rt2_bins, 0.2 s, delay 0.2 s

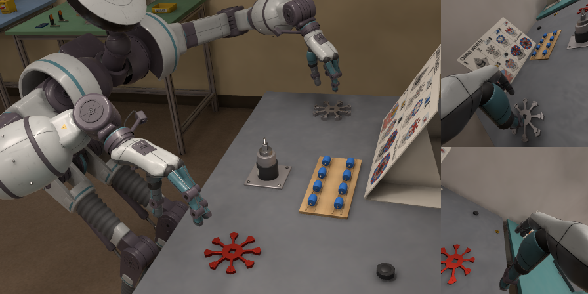R 640 -417 202, 31 -12 -94, 94 -14 32, 119, tips 21 -14 152, 30 130 154, 6 130 155. L 636 414 113, 10 1 -100, -88 47 -8, 40, tips 21 -16 154, 21 -99 155, 8 -54 93. Camera 1196 -1034 815, -49 71 -50, 85 51 -13

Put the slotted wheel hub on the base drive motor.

0 128 128 128 128 128 128 0 128 128 128 128 128 128 128 128 128 130 133 117 127 132 128 170 128 128 128 128 128 128 128 128 128
